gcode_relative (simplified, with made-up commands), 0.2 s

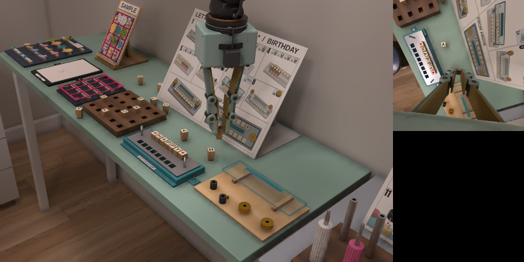R 913 -311 98, 1 0 -100, 89 -46 1, 16. Camera 269 -940 615, 57 64 -52, 76 -65 4

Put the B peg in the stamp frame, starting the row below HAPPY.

G91 G1 X-35.6 Y38.1 Z5.8 A-0.3 B-0.2 C7.4 S11.7
